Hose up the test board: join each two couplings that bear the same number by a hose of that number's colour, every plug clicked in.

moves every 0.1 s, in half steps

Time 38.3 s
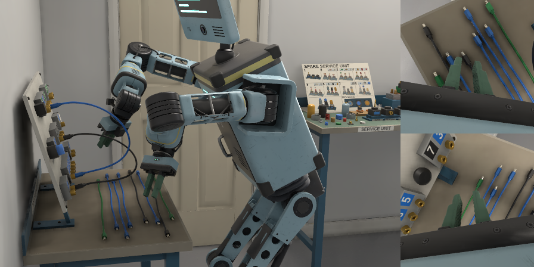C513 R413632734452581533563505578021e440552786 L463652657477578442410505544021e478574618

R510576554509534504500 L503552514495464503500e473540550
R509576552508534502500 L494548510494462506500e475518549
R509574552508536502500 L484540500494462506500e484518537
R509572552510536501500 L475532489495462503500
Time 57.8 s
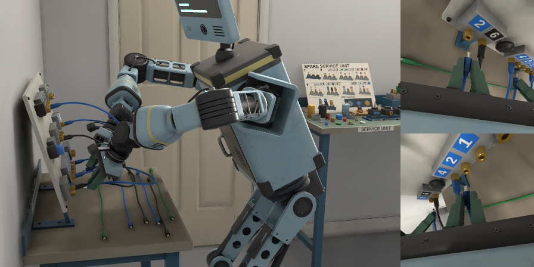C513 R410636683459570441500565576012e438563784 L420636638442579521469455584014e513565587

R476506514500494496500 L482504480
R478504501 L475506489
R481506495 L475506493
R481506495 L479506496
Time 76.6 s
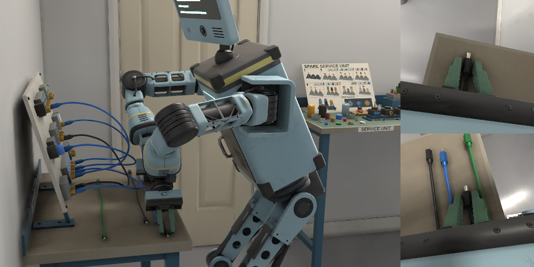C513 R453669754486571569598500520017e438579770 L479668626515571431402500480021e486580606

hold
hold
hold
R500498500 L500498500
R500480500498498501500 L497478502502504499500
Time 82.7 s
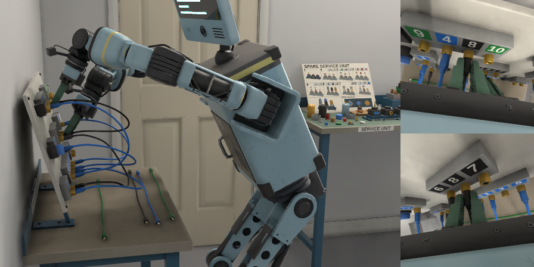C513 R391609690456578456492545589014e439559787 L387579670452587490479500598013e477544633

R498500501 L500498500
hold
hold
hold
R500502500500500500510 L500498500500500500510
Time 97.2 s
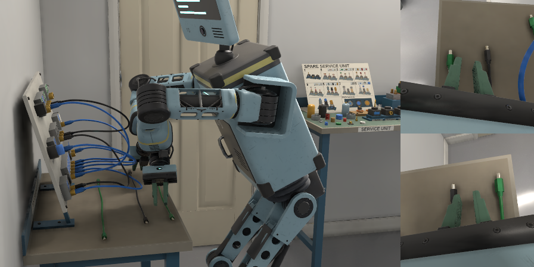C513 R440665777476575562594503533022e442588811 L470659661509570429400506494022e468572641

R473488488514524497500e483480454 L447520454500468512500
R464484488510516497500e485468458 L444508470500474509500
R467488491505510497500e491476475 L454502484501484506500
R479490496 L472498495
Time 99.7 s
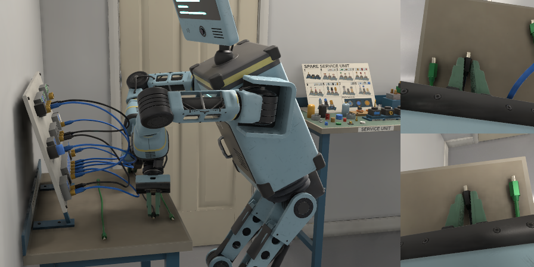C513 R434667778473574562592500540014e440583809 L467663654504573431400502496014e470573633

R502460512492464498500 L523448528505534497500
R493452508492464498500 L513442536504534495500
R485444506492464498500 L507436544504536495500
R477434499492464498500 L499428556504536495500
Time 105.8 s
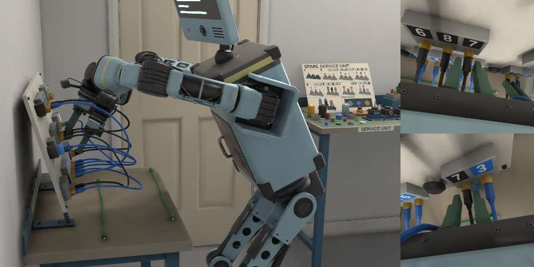C513 R389638740455584471483524596022e446564820 L389608699452587489478500598022e469555649

R526480513500502500500 L532482507
R547470522503506501500 L557470511500496500500
R564470533503510501500 L584470514500492500500e519454480
R573480539503514501500 L601478516498488501500
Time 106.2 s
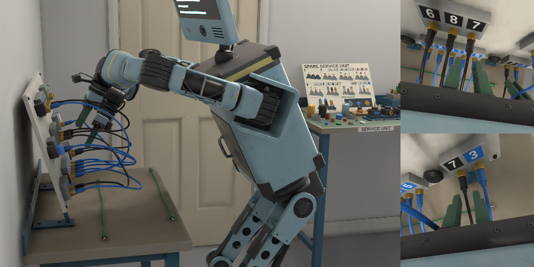C513 R398633744453584474487523596022e450561827 L401603701452587488476500597022e472549645

R572490542505516502500e527492540 L608488517497486502500
R569498541505518502500e522492527 L607498515496484500500
R566506539505522502500 L609508510497480499500
R564510535508524502500 L607520499497478502500
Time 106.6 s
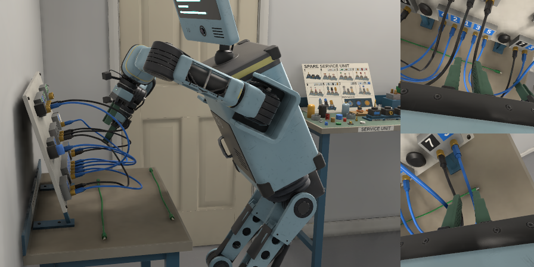C513 R413632753449584484500519598022e455560834 L424602705452586480464502593022e475541644

R561510530509528504500 L603528488495476503500
R557516523509530504500 L599540472495472503500
R551518517509532504500 L592550459495468503500
R543518510511534503500e464498445 L582558449495466503500e497504502
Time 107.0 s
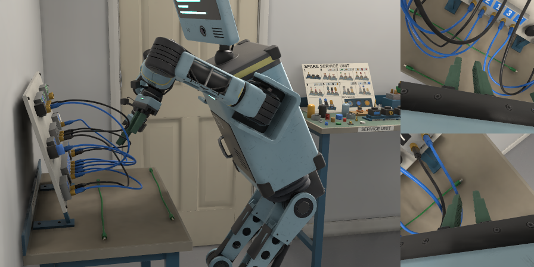C513 R426635759444583501521513597022e452562830 L445609699454583468446503584022e476539644

R537518504511536503500e460500433 L574564440495466503500e496508500
R535520501509536504500e460506426 L567564435495466503500
R534524499508534502500e465516426 L560566432495468503500
R532526496509532504503e467524425 L553566427493468504503
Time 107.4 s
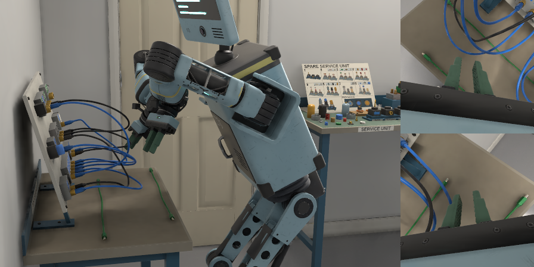C513 R434639759445581522546507589022e444563815 L460623686461580454427504568022e475543643

R533530493509532504500e470534430 L549568424493466504500
R532532491508530502500 L541566422496468505500
R533540488508528502500e479534427 L535568420495470503500
R533542486508526502500e484524419 L532568418495470503500
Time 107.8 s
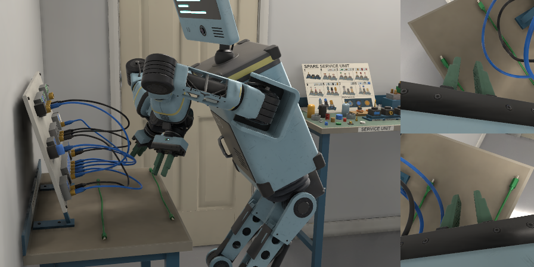C513 R441647758450577539565503576025e438571799 L470638669471577442413504549025e472552638

R532542484506526503500e489516416 L525566415496470505500
R528544484506524503500e494524428 L518564414496470505500
R525548483506522503500e497538437 L511566413495472503500
R512544481505522502500e502534446 L499560413496474505500
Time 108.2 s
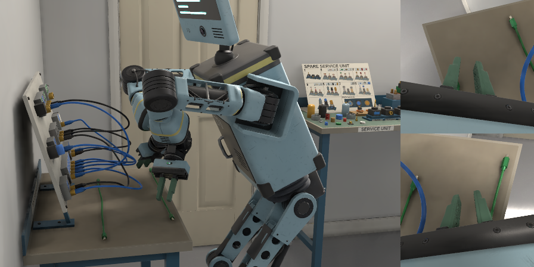C513 R447656754457574552578501563025e437577783 L474653650483573434404502528025e474562628

R497542479505522502500 L487558413496476505500e531558425
R470534476505518502500 L466548420498478504500e542566416
R440526472503512501500 L443536429498484501500e540556433
R415512475500506500500 L422518443498492501500e527532462
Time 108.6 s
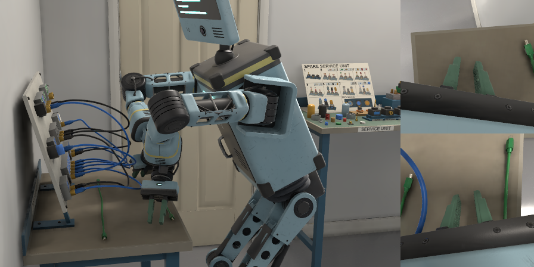C513 R441664749463571560585500552025e437582776 L467664632492571430401501512025e482574612

R400504481500502500500 L408504460498496501500e510512485
R393494485 L398492475499498503500e498510504
R394488487500500500500 L395488486e491512512
R408486492 L407486490e486508520
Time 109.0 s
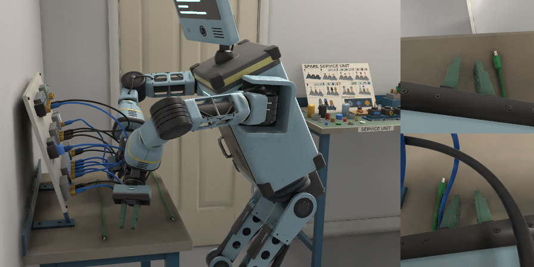C513 R419663745464571561586499551025e437580775 L446663625494571429400500509025e482577611

R434488496 L429486496
R460492498 L456490500
R483496498 L481496499
L495498498
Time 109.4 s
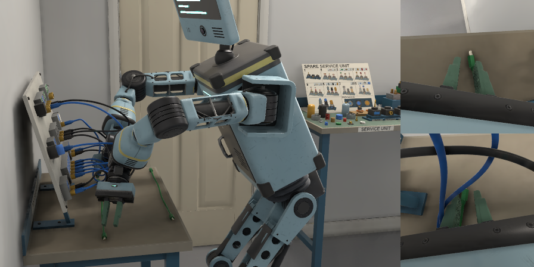C513 R409662745464571561586500551025e437579774 L436661624492570429401500510025e480577614

hold
hold
hold
hold
R486506508500502500503 L490506490501494497503
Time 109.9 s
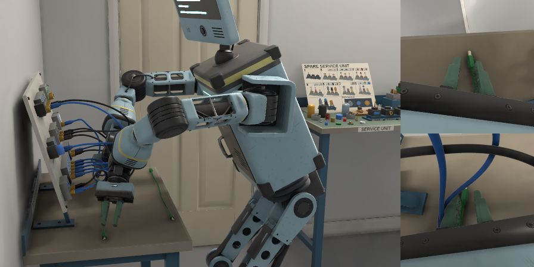C513 R408662745464571561586500551025e437579775 L436661624492570429401499510025e480577614

R476514514 L479512480
R477520513 L480518481502494499500
R487522505 L488520486
R494524501 L495524491
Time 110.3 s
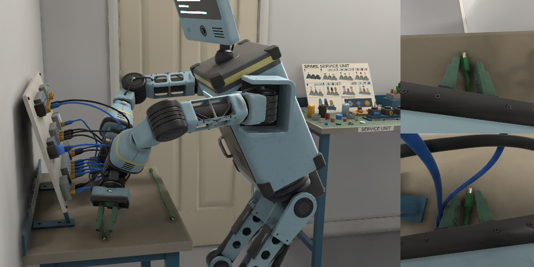C513 R405666747464571561586500550027e437582775 L433665621492570429400498510028e479579615

R497524499 L496524493
R498518501 L497518495
R498510501500500500473 L499510498502494495473
R499504498 L500506500
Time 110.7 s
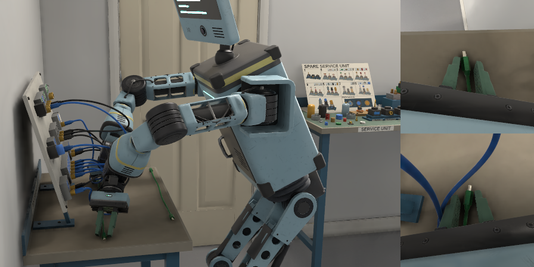C513 R405669747464570561586500550021e438584774 L432668621492570429400498509019e479582616

L499504503
R499504498
R502502499 L503502501
R520492495 L515492498
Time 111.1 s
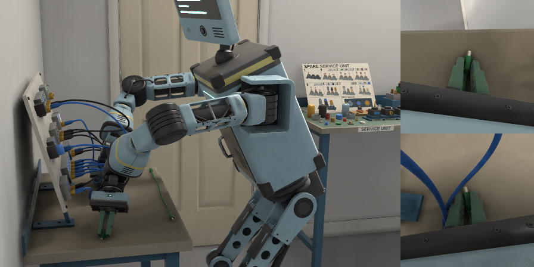C513 R405669746464570561586500550013e438584774 L433668621493570429400498508014e479582616

R544480493 L531482494
R570468490 L554474490
R593466489 L572472489
R603476492500500500500 L585482491
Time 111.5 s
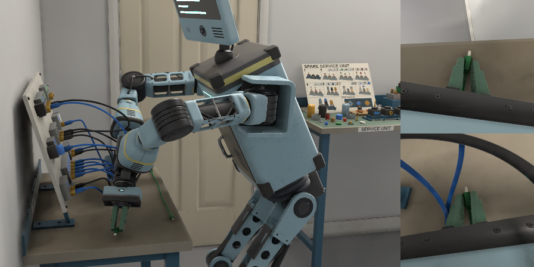C513 R422662744464571561586500551013e437580775 L445662619495570429400500507014e483577610

R605484495 L593490493502500499500
R606486497500498500500e502496483 L592490496502502499500
R605482498498496501500e503474469 L583482501502504499500
R591460502496490500500e505452472 L561454511502510499500e529468474
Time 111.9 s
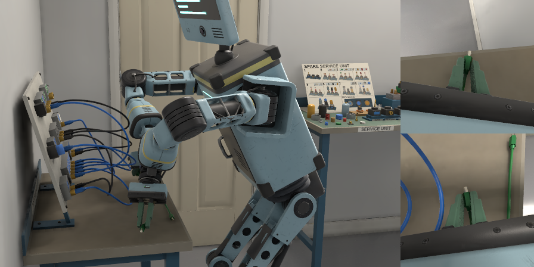C513 R445659744462572559585501553013e438578771 L463659619493572430401500510014e492575600

R571436504495486498500e508426482 L535426521504516500500e527448478
R544422505492484498500e509416500 L506406527506518499500e528438484
R525420504492482498500e508424518 L486402528506520499500e522438490
R508418502490482499500e511422531 L471400530507522501500e524436498
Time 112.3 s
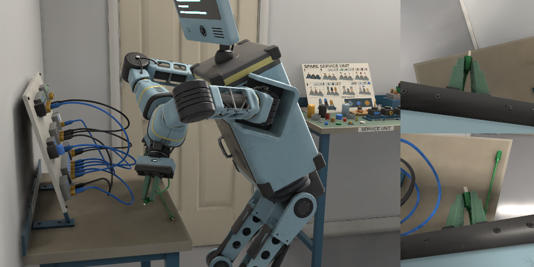C513 R453642745456575548577504564013e439561771 L464639625482575436403499525014e498562597

R500422500490480499500e521410529 L468404532507522501500
R493426495490478499500e523414537 L464404534505522502500
R487430493490478499500 L462404535504522500500
R481434490490478499500 L459406537506524499500
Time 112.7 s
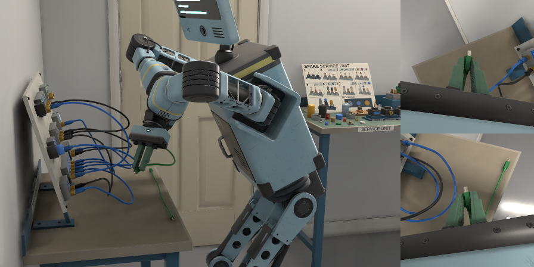C513 R451625744450579535566509575013e443544780 L456617632472577443409497541014e502550598

R477436488488478500500 L458408540507524501500
R473438485488478500500 L455408539508524502500
R472442484488476500500 L454408540507524501500
R469444481488476500500e514494566 L455410542507524501500e507462517
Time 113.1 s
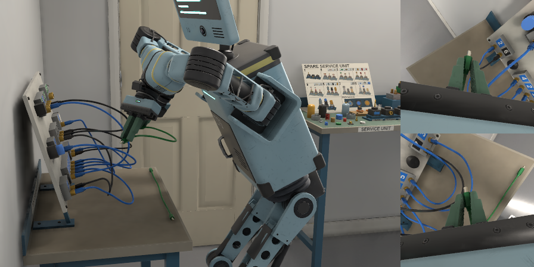C513 R446612740445582518552516584013e447537794 L446597641463581454418494557014e505541600

R464446481488476500500e514498566 L453412543507526501500e505464520
R460446479488474500500e517498562 L449412545507526501500e498470522
R457446476486472499500e517500559 L449414547508526502500e491474526
R453446474486472499500 L446418551508528502500e484480528
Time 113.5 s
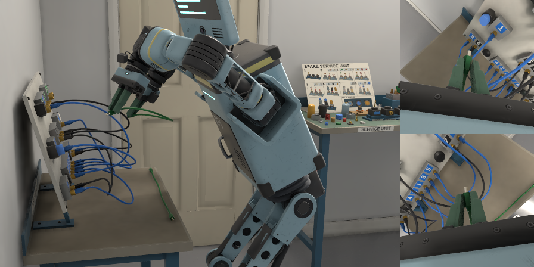C513 R437600735444583499534524591013e451537808 L435578651454583467431490571014e505534605

R447444471486472499500 L441424554508530502500e469498527
R436444465486470499500 L435436560510530501500e459506533
R429444460486470499500 L431446564510532501500
R421450458486470499500 L429468570510532501500
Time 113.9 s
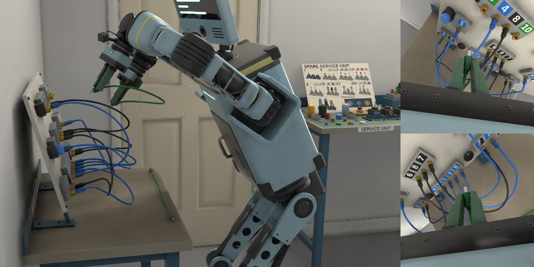C513 R422588727448582478514534593013e452540817 L421565665449584485449484585014e497534612

R415452456486470499500 L430488572510530501500
R412460453486474499500 L430510567508528502500
R411466449488478500500e481514470 L429524561507524501500
R410474447491482500500e477512456 L429540549505520502500
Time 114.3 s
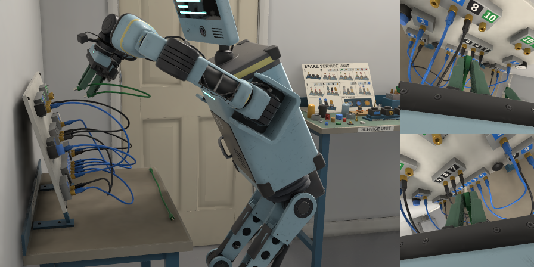C513 R403579717454580461498543590013e449545814 L405568679448585501467479592014e486538622

R413480448494486501500e477510447 L432550538505516502500
R431488456496490500500 L445548524
R454494468 L463538512501504502500
R479498484 L484520504
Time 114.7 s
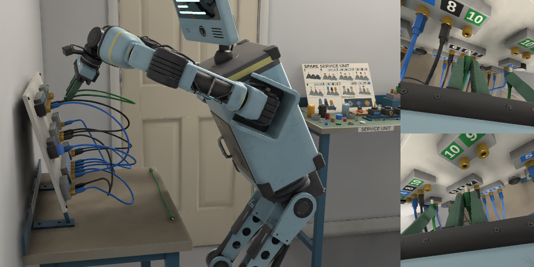C513 R389577709457579456492545589013e445547803 L395577684447585505473477593014e479544628

hold
L501500502
hold
hold
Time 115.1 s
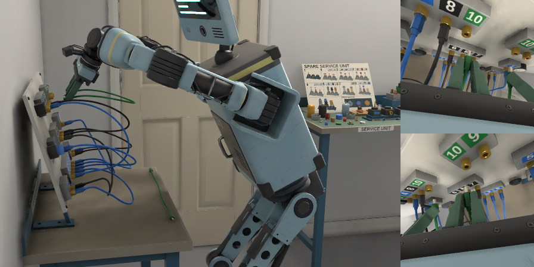C513 R389577708456579456492545589013e444547802 L395577684447584505473477593014e479545629

hold
R500500500 L502500499
hold
hold
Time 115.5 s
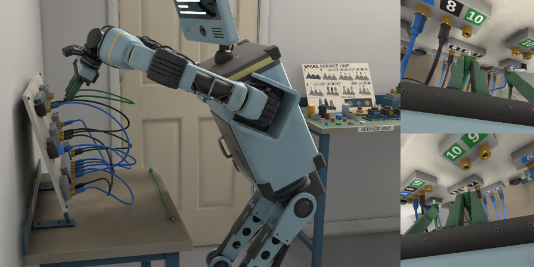C513 R389577709456579456492545589013e444547802 L395577684447584505473477593014e479545628

hold
hold
R489500509 L495496487500498500500
R478500515 L489494476
R471504510 L482498480
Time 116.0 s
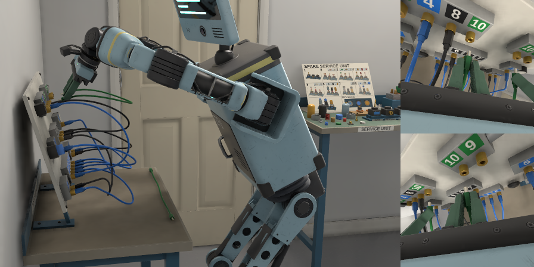C513 R386577710456579456492545589013e444547803 L393577681447584505472477593014e479545628

R469508499 L480504489
R473508492 L479506496
R478504494 L479504496
R479504496 L478504494
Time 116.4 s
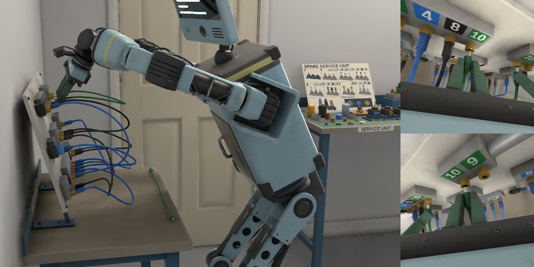C513 R380579709456579456492545589013e443549799 L388578679447585505472477593014e478546630

R475506496 L475506493
R472508495499502503500 L473508492499498503500
R467510494 L470510492
R464512493 L467512491
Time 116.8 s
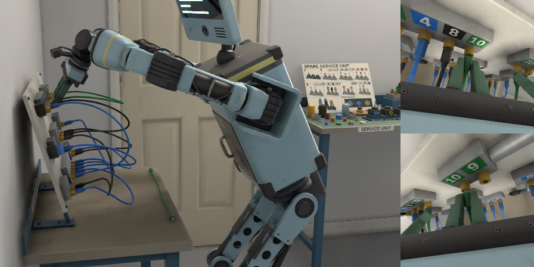C513 R379579709457579457493545589013e442550797 L387578679447585505472477593014e476548633

R461516492 L464516488
R458520491 L465518490
R454522492 L461520488
R456524491 L461522488498498505500
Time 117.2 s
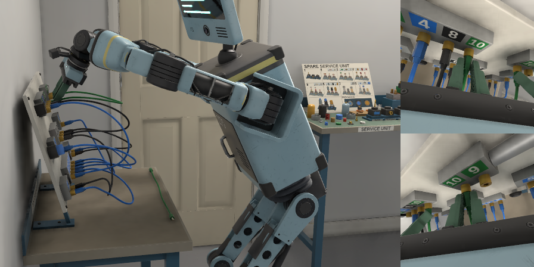C513 R378579709457579457492545589013e442551795 L386579679447585505472477593014e475549634

R458526491498504505500 L458524487
L458524487
R460526490 L461524488500498504500
R473518492499502503500 L474516491501498502500
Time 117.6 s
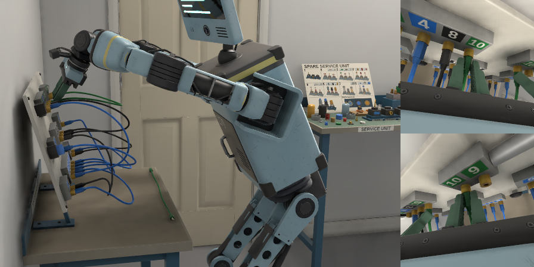C513 R378579709456579456492545589013e441552795 L386579679447584505472477593014e475549634

R486510496500502500500 L486508496
R495504498 L495504498500500500500
R499500498500500500500 L499498498500500500500
R499500498 L500498500
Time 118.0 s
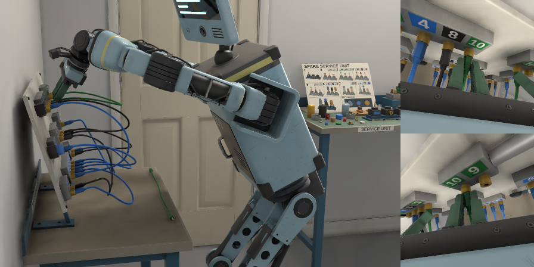C513 R378579709457579456493545589013e442551797 L386579679447585505472477593014e476548632

hold
hold
R500500500500500500510 L502498499500500500510
R502500499500500500508 L502498499500500500508
hold
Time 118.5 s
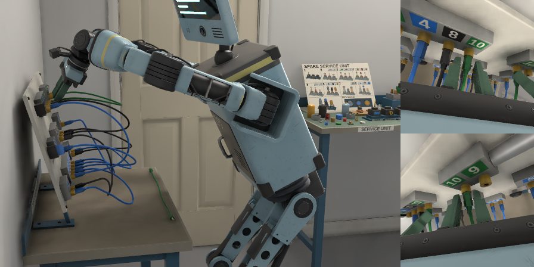C513 R378579709457579456493545589021e442550797 L386578679447585505472477593022e476547632

hold
R508494507 L509494500
R523480517500502500500 L527478499500498500500e518480483
R539470536503506501500e519472542 L553462493500494500500e530466472
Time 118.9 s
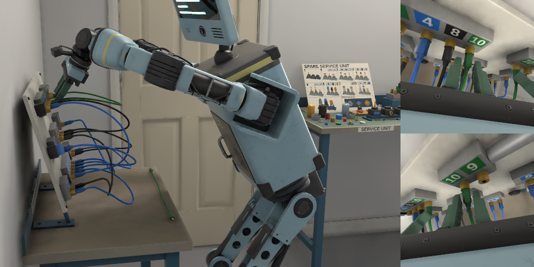C513 R380578710457579457493545589021e443549800 L389576679447585505471477593022e478546630

R553470557504512500500 L577456482497486499500
R557480573506518499500 L590460468495480498500
R552496583511524499500 L594470458492474498500
R548518588513528499500 L593488454492468498500
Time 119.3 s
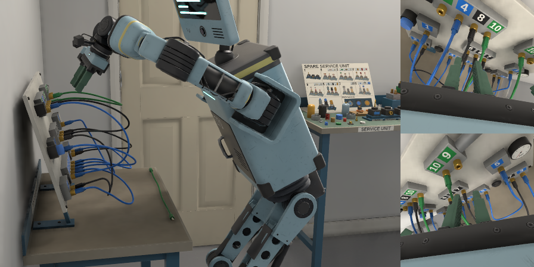C513 R392573725452581467505541591021e449544813 L407567672447585494458480589022e488537621

R550536584513532499500 L593510454491464496500
R552550579514534497500 L595530460491464496500
R550562573514534497500e519498533 L591548467491464496500
R551570565515534498500 L585562472491464496500
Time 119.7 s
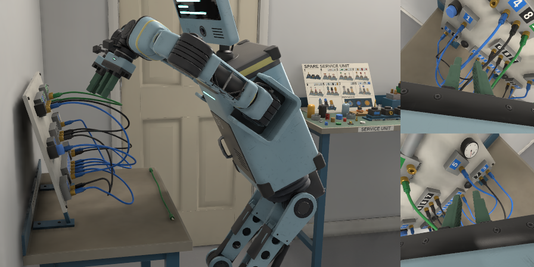C513 R403583743447584487527531591021e454543824 L427573664452584475436487576022e496534614

R552574560515534498500 L579572478491464496500
R552580556515534498500 L575580483491464496500e498502501
R550580552513534499500 L568584487492464498500e488504511
R551580549513534499500 L564588491492464498500
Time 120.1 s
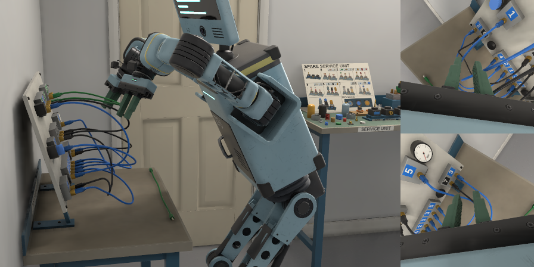C513 R414600755447584510550522584021e455546826 L444589660462582458418492557022e495535613

R551580545513532499500 L559592494491464496500
R550582543512532498500e482518480 L554594497491464496500
R550584540512532498500e479520475 L548594500492466498500e459516542
R551584538513532499500e472528467 L548594500492466498500e460510550
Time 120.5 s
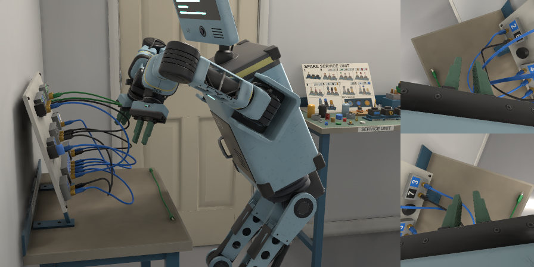C513 R426618765453583531569513571021e451550822 L456610660477580444406496534022e487539620

R550584536513532499500 L548594503492466498500e454528549
R549584534512534498500 L544598505493466499500e450552542
R548586532514534497500 L541600504492466498500e451566539
R547584531513534499500 L540596505492466498500e456572536
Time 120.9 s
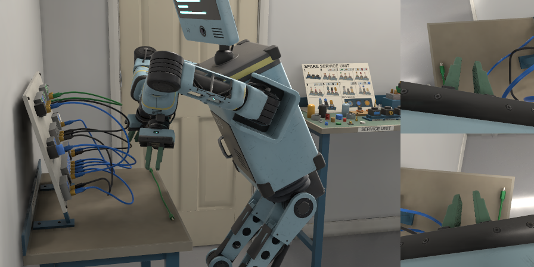C513 R437637773464579550585506553021e444560814 L466631660493576435400499509022e476549630

R549584530513532499500 L541596507495468498500e462572535
R551582529512532498500 L545598507495470498500
R553580529511530499500 L545596507495472498500
R546566525509524500500 L537580504496478500500e486578515
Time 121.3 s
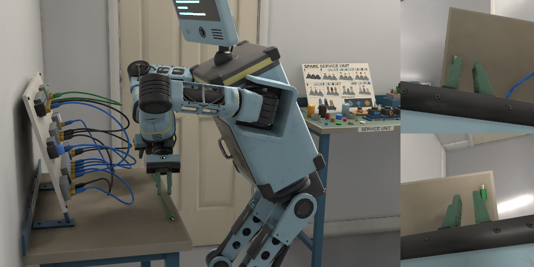C513 R448654779478573564595501531021e440575808 L475652662510572431401500486022e469566637

R535552517508518498500 L530562504496484500500e493566504
R521530509504512500500 L520538503497492499500
R512514505
R503502501 L500502500
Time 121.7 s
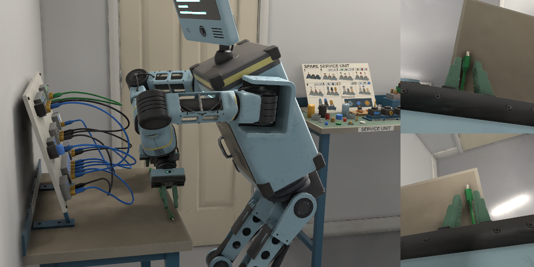C513 R453662782484571569598500522021e439581805 L480661662515570430402500479022e468576638

L500500500
hold
hold
R496514514 L502514487500498500500
R494526526 L503526477500496500500
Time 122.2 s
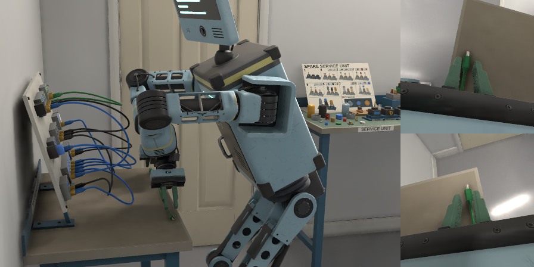C513 R453663783484571569598500522021e440582806 L480662661515570431402500478022e468577638

R495528519 L502528483
R498524505 L501524493
R500516500 L499516498
R500508500 L500510500
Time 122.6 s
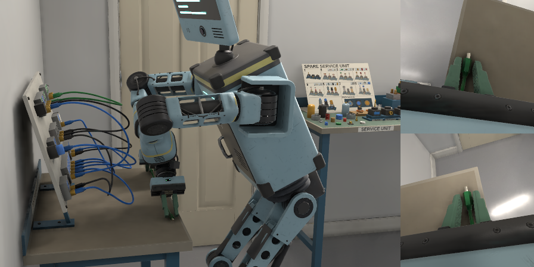C513 R452668786484571569598500522021e440585808 L480667659516570431403500477022e469580637

R500504500
hold
R500502500500502500479 L500500500500500500479
hold
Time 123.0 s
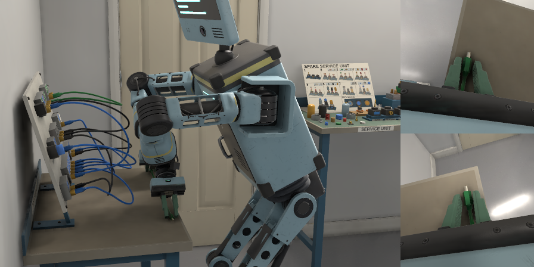C513 R452669786485571569598500522019e440585807 L480668659516570431403500477016e469580637

hold
hold
R497498499498498501500 L498496501
R487478498497494499500 L494476501502506499500
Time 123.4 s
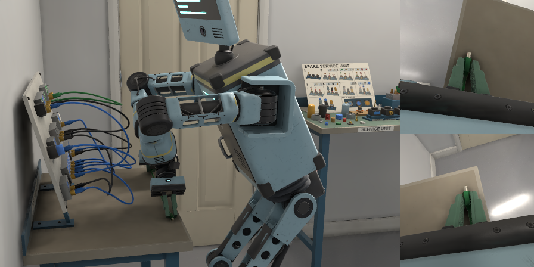C513 R452668785484571569597500522014e440585808 L480667659516570431402500478014e469580637

R476454495496488500500 L485452502503514498500
R466428492492480502500 L478426501503522498500
R458412487489474501500e513420534 L470408501503528498500
R455406482487470501500e521418537 L466402501505534497500
